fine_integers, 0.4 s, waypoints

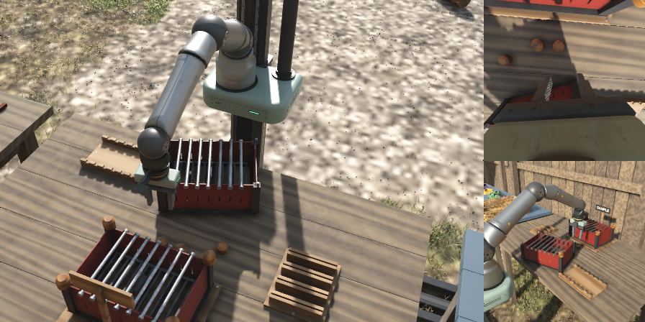R 694 50 131, -2 -1 -100, 17 -99 0, 50. Base. Camera 1508 586 1189, -69 -26 -68, -38 93 3
69393,5028,13147,31262,2615,-394,5000,0,0,0

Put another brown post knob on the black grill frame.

73712,7047,6499,31366,2076,-12,4999,3,20,0
